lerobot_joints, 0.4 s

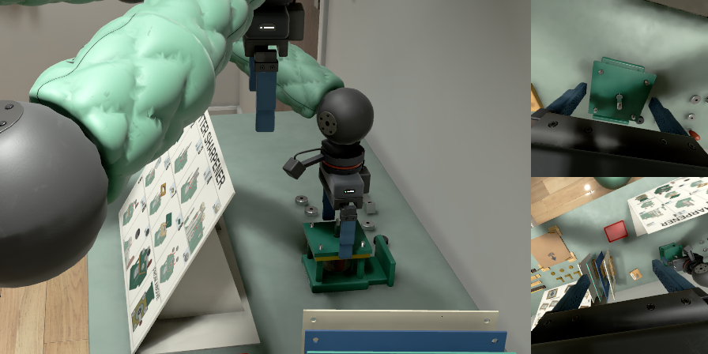R joints 100 37 -85 107 -79 99 -109, 722 -84 442, 0 0 -100, 0 100 0, 110. L joints 84 37 -102 85 86 -75 55, 875 197 88, 0 0 -100, -8 100 0, 110. Torso joints 742. Camera 646 -1041 845, 8 88 -46, 100 -7 2
{"right_j1.pos": 100.4, "right_j2.pos": 37.2, "right_j3.pos": -84.6, "right_j4.pos": 107.4, "right_j5.pos": -79.0, "right_j6.pos": 98.5, "right_j7.pos": -108.6, "right_grip.pos": 100, "left_j1.pos": 84.5, "left_j2.pos": 36.8, "left_j3.pos": -101.7, "left_j4.pos": 85.4, "left_j5.pos": 86.0, "left_j6.pos": -74.6, "left_j7.pos": 54.5, "left_grip.pos": 100, "t1.pos": 741.7}

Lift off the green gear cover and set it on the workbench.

{"right_j1.pos": 100.5, "right_j2.pos": 37.2, "right_j3.pos": -84.5, "right_j4.pos": 107.3, "right_j5.pos": -78.9, "right_j6.pos": 98.6, "right_j7.pos": -108.6, "right_grip.pos": 100, "left_j1.pos": 84.9, "left_j2.pos": 36.7, "left_j3.pos": -102.4, "left_j4.pos": 85.3, "left_j5.pos": 86.4, "left_j6.pos": -74.1, "left_j7.pos": 54.5, "left_grip.pos": 80, "t1.pos": 740.2}
